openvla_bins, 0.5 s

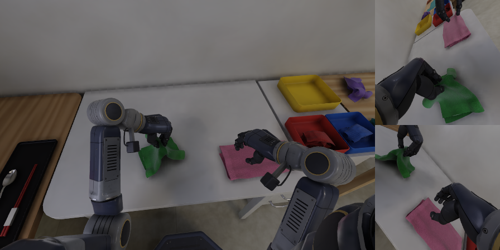R 179 90 558, -11 46 88, -48 -80 36, 32, tips 15 23 124, 21 70 125, 4 70 125, -13 71 122, -27 73 109. L -83 62 615, 4 61 79, -89 38 -24, 5, tips 14 -25 124, 21 -45 124, 3 -45 124, -13 -47 122, -27 -49 109. Base. Head -6 52. Camera 1371, 0 -62 -78

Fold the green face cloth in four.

128 128 128 128 128 128 85 128 128 128 128 128 128 128 128 128 128 128 128 128 128 128 131 108 95 132 130 121 0 128 128 128 128 128 128 128 128 128 128 128 128 128 128 128 128 128 128 128 128
